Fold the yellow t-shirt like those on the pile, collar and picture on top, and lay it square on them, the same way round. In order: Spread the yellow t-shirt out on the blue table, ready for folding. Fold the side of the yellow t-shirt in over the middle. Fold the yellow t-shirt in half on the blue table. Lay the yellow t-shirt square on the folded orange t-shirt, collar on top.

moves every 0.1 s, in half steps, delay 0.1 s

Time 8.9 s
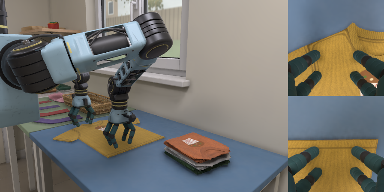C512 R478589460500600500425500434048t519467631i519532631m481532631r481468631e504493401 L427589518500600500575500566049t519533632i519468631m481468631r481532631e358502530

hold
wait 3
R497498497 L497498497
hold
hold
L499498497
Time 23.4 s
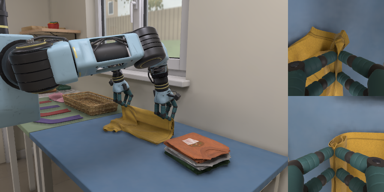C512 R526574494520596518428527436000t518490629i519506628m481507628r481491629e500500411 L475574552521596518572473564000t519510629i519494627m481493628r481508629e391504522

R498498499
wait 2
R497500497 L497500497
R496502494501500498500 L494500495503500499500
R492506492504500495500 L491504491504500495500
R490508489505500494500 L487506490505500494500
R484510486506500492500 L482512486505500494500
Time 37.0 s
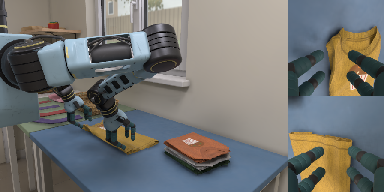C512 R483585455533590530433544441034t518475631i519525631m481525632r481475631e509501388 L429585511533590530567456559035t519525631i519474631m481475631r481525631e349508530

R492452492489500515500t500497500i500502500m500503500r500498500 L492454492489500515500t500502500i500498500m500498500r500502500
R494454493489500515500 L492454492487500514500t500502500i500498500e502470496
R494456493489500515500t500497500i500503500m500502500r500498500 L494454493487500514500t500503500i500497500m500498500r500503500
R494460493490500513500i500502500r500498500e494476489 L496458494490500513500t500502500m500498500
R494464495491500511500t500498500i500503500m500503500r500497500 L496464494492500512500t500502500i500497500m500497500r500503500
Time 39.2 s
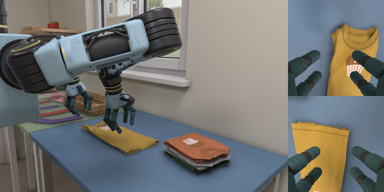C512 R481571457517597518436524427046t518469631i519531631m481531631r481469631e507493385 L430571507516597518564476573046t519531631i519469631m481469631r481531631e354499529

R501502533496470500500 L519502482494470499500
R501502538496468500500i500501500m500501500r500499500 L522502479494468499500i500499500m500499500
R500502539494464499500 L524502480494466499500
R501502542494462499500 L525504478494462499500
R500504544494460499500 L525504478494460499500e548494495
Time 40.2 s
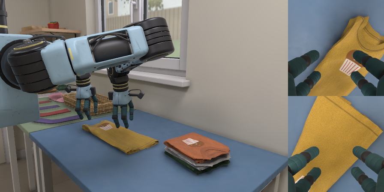C512 R481573476507599514484515402049t518468631i519532631m481532631r481468631e504496401 L440573499507599515516484597049t519533631i519468631m481468631r481532631e373499528

R499512552493456501500 L528512475492456499500
R500512550494456499500t500499500 L528512475492456499500t500501500r500501500
R500514550494456499500 L528514475492456499500m500499500
R502516549494456499500 L528516475492456499500
R500518548494458499500 L526518476492458499500
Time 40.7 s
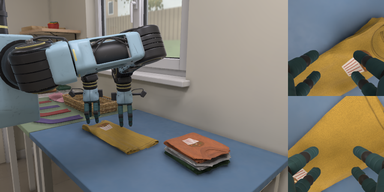C512 R482575486504599510513510401050t518467631i519533631m481533631r481467631e501499410 L446575494503599511487490599050t519533631i519467631m481467631r481533631e381501526

R500518548496458500500t500499500i500501500m500501500r500499500 L525518478494460499500t500501500i500499500m500499500r500501500
R501520547496460500500 L525520478494462499500
R501520542496462500500m500502500 L525520478494462499500m500499500e529512489
R502520540496464500500i500501500m500501500r500499500 L522520479494464499500i500499500r500501500e530512487
R501520538496466498500i500501500m500501500r500499500 L522520481494466499500i500499500m500499500e525512489
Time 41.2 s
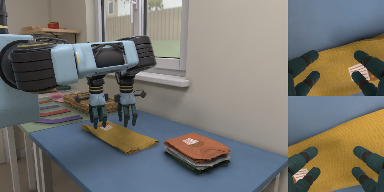C512 R482580498500600505545504411051t518466631i519534631m481534631r481466631e493507422 L452580489501600506455495589051t519534631i519466631m481466631r481534631e389505523

R500520535496470498500 L519520482494470499500r500501500
R499518532496472498500t500499500i500501500m500501500r500499500 L518520484494472499500t500501500i500499500m500499500r500501500
R499518528496476498500 L515518485496476500500
R500516524496478498500 L513518486496478498500
R498516519498482499500 L511514490496482498500
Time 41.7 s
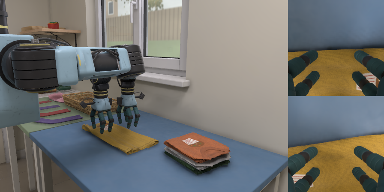C512 R482585505500600501563501422053t518465631i519534631m481534631r481466631e485512430 L456585486499600502437498578053t519535631i519466631m481465631r481534631e393508521

R499512513498486499500i500501500m500501500r500499500 L509512491498486499500i500499500m500499500r500501500
R499508508500490500500 L505508494498490499500
R500504504
hold
L499500497
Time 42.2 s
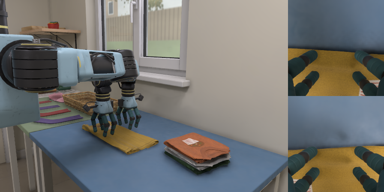C512 R482587508500600500569500428054t518465631i519535631m481535631r481465631e482515433 L458587484500600500431500572054t519535631i519465631m481465631r481535631e394509521

hold
hold
R499500497 L499502497
R499502497
R499506497 L498506499
R499510497 L500510500
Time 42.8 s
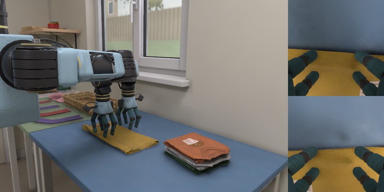C512 R482587508500600500569500428054t518465631i519535631m481535631r481465631e482515433 L458587484500600500431500572054t519535631i519465631m481465631r481535631e394510521

R499514497 L500514500
R500516496 L499516497
R498516495 L499516497
R497516497 L499516497
R499514497 L499516497
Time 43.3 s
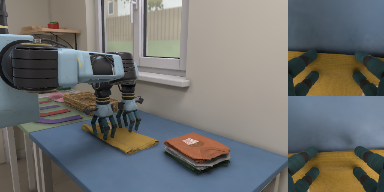C512 R482591508500600500569500428054t518465631i519535631m481535631r481465631e481517433 L458591484500600500431500572054t519535631i519465631m481465631r481535631e395512520

R499514497 L499514497
R499510497 L499510497
R497506497 L499506497
hold
R499502497 L498502499
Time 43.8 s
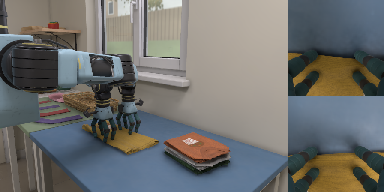C512 R482593508500600500569500428054t518465631i519535631m481535631r481465631e480518433 L458593484500600500431500572054t519535631i519465631m481465631r481535631e395513520

Rr500499500 Lr500501500
hold
Lm500499500
hold
Rt500502500i500496500m500496500r500504500 Lt500497500i500504500m500504500r500496500
Rt500506499i500491499m500491499r500509499 Lt500494499i500509499m500509499r500491499
Rt500502500i500498500m500497500r500502500 L499502497t500497500i500504500m500504500r500495500
Rt500509499i500487498m500486498r500513498 Lt500489498i500516497m500517497r500483497
Rt500500501i500500501m500499500r500501500 Lt500496500i500505500m500506500r500494500
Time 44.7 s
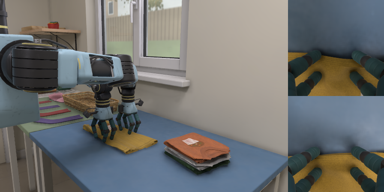C512 R482593508500600500569500428044t518469631i519529631m481530631r481470631e480518433 L458593484500600500431500572041t519530631i519472630m481471630r481529631e395513520

Rt500506500i500491499m500490499r500510499 Lt500501501i500498501m500499501r500502501
Rt500499501i500501501m500501501r500499501 Lt500502501i500496501m500496501r500504501
R499500497t500504499i500494499m500494499r500505499 Li500497501m500496502r500504501
Rt500503500i500500501m500499501r500501501 Lt500498500i500504500m500502500r500497500
Rt500506498i500492498m500491498r500508498 Lt500491498i500515497m500514497r500486497
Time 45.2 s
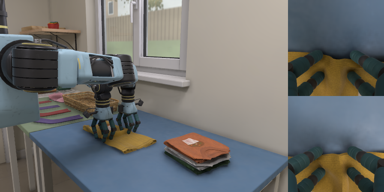C512 R482593508500600500569500428034t518473631i519524630m481524630r481475630e480518433 L458593484500600500431500572039t519528631i519473631m481474631r481526631e395513520

Rt500502501i500501501m500500501r500500501 Lt500497499i500505499m500505499r500495499
Rt500504499i500492498m500492498r500507498 Lt500489497i500515495m500516495r500485495
Rt500502501i500500501m500500501r500501501 Lt500501501i500499501m500498501r500501501
Rt500505499i500492498m500492498r500508498 Lt500495500i500507499m500507499r500493499
Rt500501501i500502501m500501501r500499501 Lt500502502i500494503m500494503r500506503
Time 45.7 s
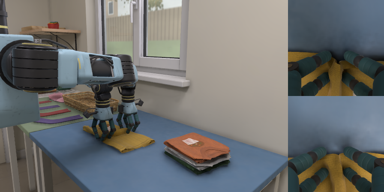C512 R482593508500600500569500428023t518479630i519518630m481519630r481481630e480518433 L458594484500600500431500572020t519521630i519484629m481484629r481516629e395513520

Rt500504499i500493498m500493498r500507498 Lt500497500i500504500m500504500r500496500
Rt500502501i500501502m500500502r500500502 Lt500498501i500497502m500498502r500502502
Rt500505498i500493498m500493498r500507498 Lt500496499i500506499m500505499r500494499
Rt500500501i500502502m500501502r500499502 Lt500499500i500497501m500498501r500502501
Ri500502501r500499501
Rt500499500i500500501m500499500r500500501 Lt500500501i500501500m500500501r500499500
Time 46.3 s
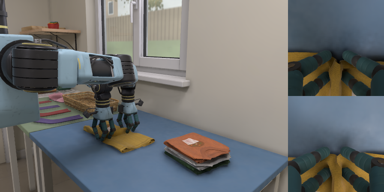C512 R482593508500600500569500428015t518483630i519514630m481515630r481484630e480518433 L458593484500600500431500572015t519517630i519485630m481485630r481515630e395513520

Rt500508497i500488495m500488495r500512495 Lt500493498i500512496m500511497r500488496
Rt500503499i500495499m500495499r500504499 Lt500498499i500504499m500503499r500497499
Rt500508498i500487495m500487495r500513495 Lt500490496i500514494m500515494r500485494
Rt500498502i500505502m500504502r500497502 Lt500500501i500500501m500502500r500499500
Rt500502500i500496499m500495499r500505499 Lt500494499i500508497m500511496r500489496
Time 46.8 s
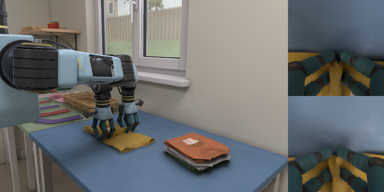C512 R482594508500600500569500428005t518487629i519508629m481511629r481489629e480518433 L458593484500600500431500572005t519513629i519491628m481488629r481512629e395513520

Rt500497502i500508503m500504502r500496502 Lt500506503i500493504m500496502r500503502
Rt500498501m500504502 Lt500504502i500492503r500503502
Rt500499500i500502501m500500501r500500501 Lt500502501i500496502m500500501r500500501
Rt500506498i500491497m500490497r500510497 Lt500494498i500508497m500509497r500491497
Rt500503499i500497499m500496499r500504499 Lt500498499i500502499m500502499r500497499
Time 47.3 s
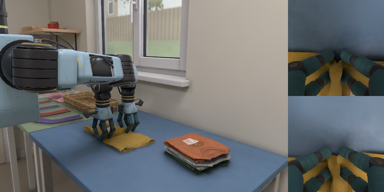C512 R482593508500600500569500428010t518486631i519512630m481512631r481487630e480518433 L458593484500600500431500572009t519514631i519489630m481487630r481513631e395513520

Rt500508497i500488495m500487494r500513494 Lt500493497i500511496m500512495r500487495
Rt500499501i500501501m500497499r500503499 Lt500501500i500499501m500503499r500497499
Rt500504498i500492497m500488495r500512495 Lt500495498i500507497m500511495r500488495
Rt500498501i500502501m500497499r500502499 Lt500491496i500513493m500519491r500481491
Rt500504499i500494498m500490496r500510496 Li500514492
Rt500507497i500490495m500484493r500516493 Li500512494m500518492r500482491
Rt500507497i500490495m500485493r500515493 Lt500503502i500497502m500501500r500498500
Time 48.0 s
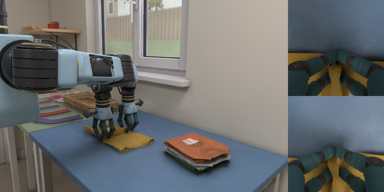C512 R482593508500600500569500428000t518492629i519504628m481510630r481490630e480518433 L458593484500600500431500572000t519509629i519496629m481489630r481511630e395513520

Rt500501502i500501503m500503501r500497501 Lt500498499i500505498m500509496r500490496
Rt500500502 Lt500500502i500499503m500497501r500502501
Rt500501502
Rt500504500i500497501 Li500500502
Rt500505500i500495500 Lt500496501i500503501m500498501
Rt500506500i500494500 Li500505500
Rt500507499 Lt500495500i500505500
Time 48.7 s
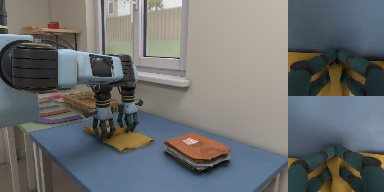C512 R482593508500600500569500428000t518493632i519506633m481512630r481488630e480518433 L458593484500600500431500572000t519508632i519495632m481487630r481512631e395513520

Rt500506497i500491496m500495499r500505499 Lt500493499
Rt500514492i500479488m500483493r500517493 Lt500495498i500506497m500502499r500497499
Rt500521487i500468478m500473485r500527485 Lt500487493i500519489m500515494r500485493
Rt500524485i500465474m500469481r500530481 Lt500480488i500531480m500526487r500473486
Rm500470481r500530481 Lt500476485i500535475m500531482r500469481
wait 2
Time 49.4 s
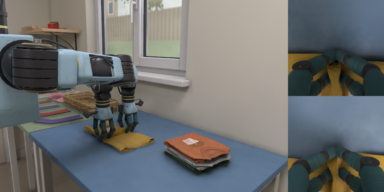C512 R482593508500600500569500428000t518495631i519505632m481509630r481490630e480518433 L458593484500600500431500572000t519505631i519496632m481489630r481509630e395513520

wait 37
R499498497 L500498500
R499494497 L500494500
R499486497 L500488500
R499480497 L499480497
R499472497 L499472497
R499466497 L499464497
R499458497 L498458499
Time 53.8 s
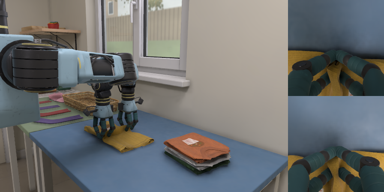C512 R482590508500600500569500428000t518495631i519505632m481509630r481490630e482516433 L458590484500600500431500572000t519505631i519496632m481489630r481509630e394511520

R499452497 L498454499
R499448497 L499450497
R499444497 L499444497
R499442497 L499442497
R499438497 L499438497
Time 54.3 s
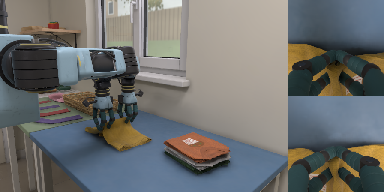C512 R482581508500600500569500428000t518495631i519505632m481509630r481490630e483511432 L458581484500600500430500572000t519505631i519496632m481489630r481509630e393507521

R499436497 L499436497
R499432497 L501432498
R499432497 L500432500
R497432497 L498432499
R497432497 L498432499
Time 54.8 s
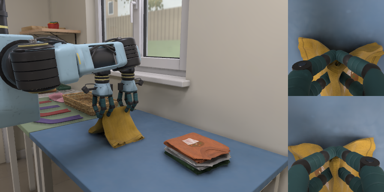C512 R482567508500600500569500428000t518495631i519505632m481509630r481490630e484505431 L458567484500600500431500572000t519505631i519496632m481489630r481509630e392501521

R497432497 L499432497
R499432497 L499434497
R499434497 L499436497e499468493
R499438497 L499438497
R499440497 L499440497
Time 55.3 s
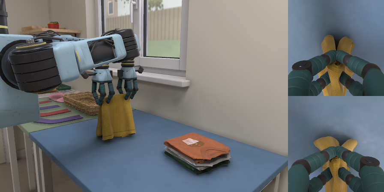C512 R482553508500600500569500428000t518495631i519505632m481509630r481490630e483498431 L458553484500600500430500572000t519505631i519496632m481489630r481509630e390495521

R500444496 L499444497
R500448496 L499448497
R500454496 L499454497
R499458497 L499460497
R497464497 L501464498
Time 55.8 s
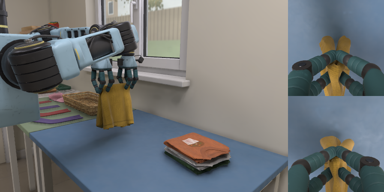C512 R482540508500600500569500428000t518495631i519505632m481509630r481490630e480493431 L458540484500600500431500572000t519505631i519496632m481489630r481509630e390489519

R497472497 L499470497
R499478497 L499478497
R499484497 L499486497
hold
hold
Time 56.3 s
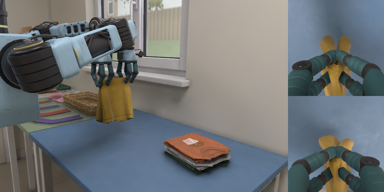C512 R482535508500600500569500428000t518495631i519505632m481509630r481490630e478491432 L458535484500600500430500572000t519505631i519496632m481489630r481509630e390487518

hold
hold
L498498499
R500500496
hold
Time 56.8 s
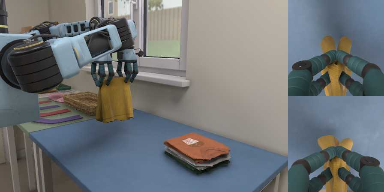C512 R482535508500600500569500428000t518495631i519505632m481509630r481490630e478491432 L458535484500600500430500572000t519505631i519496632m481489630r481509630e390487518

R498500495
hold
hold
hold
hold
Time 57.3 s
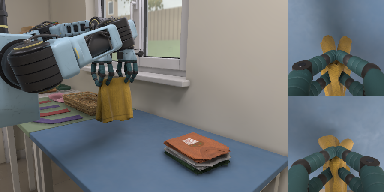C512 R482535508500600500569500428000t518495631i519505632m481509630r481490630e479491431 L458535484500600500430500572000t519505631i519496632m481489630r481509630e390487518

hold
hold
hold
R500498496 L499498497500502500500
R502496495500504500500 L498496499500504500500
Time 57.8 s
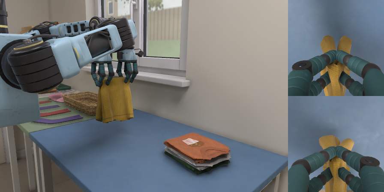C512 R482535508500600500569500428000t518495631i519505632m481509630r481490630e479491431 L458535484500600500431500572000t519505631i519496632m481489630r481509630e390487518

R504494491500508500500 L498494499500508500500
R507492490500512500500 L497492501500512500500
R508488486500518500500 L497490503500516500500
R509486484500522500500 L494488504500522500500
R511484481500524500500 L493484506500526500500
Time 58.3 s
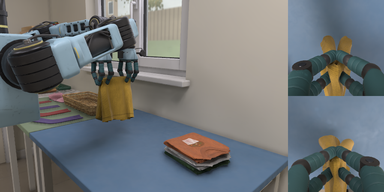C512 R484534506500600500563500422000t518495631i519505632m481509630r481490630e480490430 L457534485500600500436500577000t519505631i519496632m481489630r481509630e389487519

R513484480500528500500 L494484508500530500500
R515482476500532500500 L495482511500532500500
R514482473500536500500 L495482511500534500500
R515482472500538500500 L495480511503538499500
R516482470500540500500 L496480514503540499500
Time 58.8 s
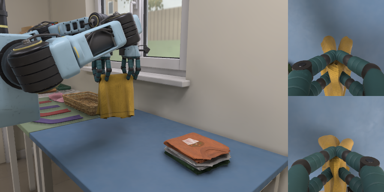C512 R487530502500600500544500410000t518495631i519505632m481509630r481491630e485487425 L457530487500600499456501590000t519505631i519496632m481489630r481509630e388487519

R514480469500542500500 L498480514500542500500
R513480466500544500500e515480476 L499482517500544500500
R511482465498544499500 L501484518500544500500
R509482465499546502500 L503484519500546500500
R507484464499546502500 L505484518500546500500
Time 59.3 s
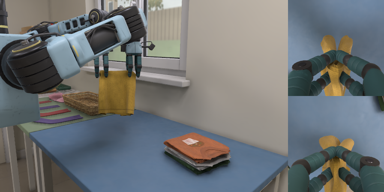C512 R490527496500600500514500401000t518495631i519505632m481509630r481491630e489483419 L457527491500600500486500599000t519505631i519496632m481490630r481509630e387488520

R507486464500548500500 L507486518502548501500
R506488463500548500500 L509488519502548501500
R503490464500546500500 L511492520500548500500
R500494465499546502500 L512494518501546498500
R500496465497546501500 L512496516501544498500
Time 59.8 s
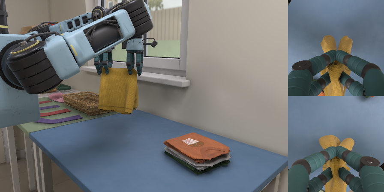C512 R491524489500600501482501402000t518495631i519505632m481509630r481491630e492481413 L458524495499600500518500598000t519505631i519496632m481490630r481509630e388488520

R499498467498544499500 L515498515501544498500
R496498470500542500500 L515498515500542500500
R495498472500540500500 L516498514500540500500e510492491
R494498473499538502500 L516498514500538500500e509484489
R494498475499536502500 L515498511503536499500e509486489
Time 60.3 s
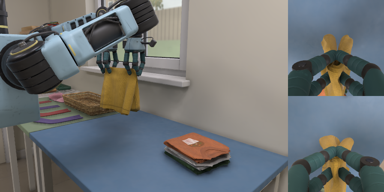C512 R491524483500600501452501412000t518495631i519505632m481509630r481491630e495479406 L462524499500600499548501588000t519505631i519496632m481490630r481509630e390489519

R492500479500532500500 L514498508503534499500e510496491
R493500482500528500500 L514500508501530498500e512500492
R492498483500526500500 L512500508500526500500
R493498486500522500500 L511500505500522500500
R494498489500518500500 L507498503500518500500
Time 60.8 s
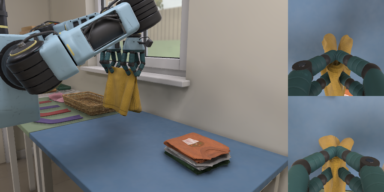C512 R490524479500600500433500426000t518495631i519505632m481509630r481491630e496478402 L465524502500600500567500574000t519505631i519496632m481490630r481509630e392487517

R495498491500512500500 L505498502501512498500
R496498494500508500500 L504498502501508498500
hold
hold
hold
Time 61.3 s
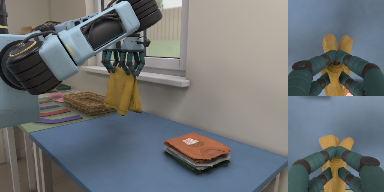C512 R489524477500600501426501433000t518495631i519505632m481509630r481491630e496477401 L467524502500600500574500567000t519505631i519496632m481490630r481509630e394488516

hold
hold
R496500498500502500500
hold
hold
R498498499
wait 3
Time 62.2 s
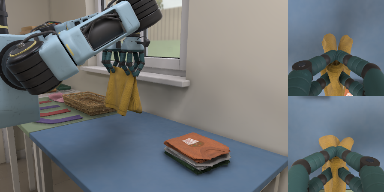C512 R489524477500600500426500433000t518495631i519505632m481509630r481491630e496477401 L467524502500600500574500567000t519505631i519496632m481490630r481509630e394488516

hold
B502499496
B506498486
B513496472
B520493458
R505502498499500502500 L505502498 B525491446
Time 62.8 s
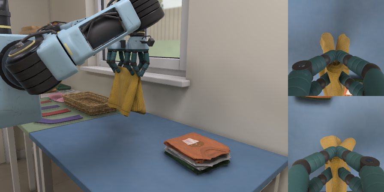C512 R499524471501600500420501439000t518495631i519505632m481509630r481491630e501477395 L478523498501600500579500561000t519505631i519496632m481490630r481509630e408488518

B528489437
B531488431
B532488430
B531488431
B529488436
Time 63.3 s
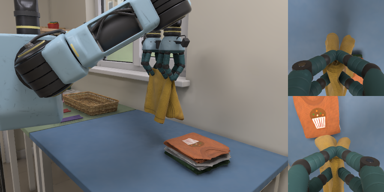C512 R527524449500600500409500459000t518495631i519505632m481509630r481491630e509477377 L513524480500600500591500541000t519505631i519496632m481490630r481509630e443488516

R496498498 B526490443
B521493454
B515495467
B508497482
hold
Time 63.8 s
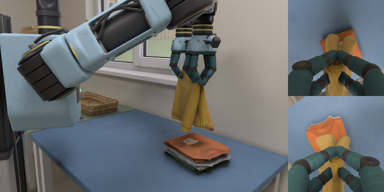C512 R544524428500600500403500476000t518495631i519505632m481509630r481491630e514477359 L536524461500600500597500524000t519505631i519496632m481489630r481509630e476487508

hold
hold
hold
hold
hold
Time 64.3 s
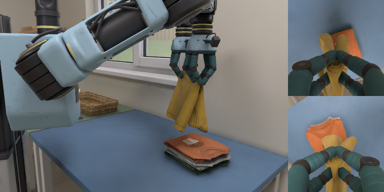C512 R543524428500600500403500476000t518495631i519505632m481509630r481491630e514477358 L536524461500600500597500524000t519505631i519496632m481490630r481509630e478488508

hold
hold
hold
hold
hold
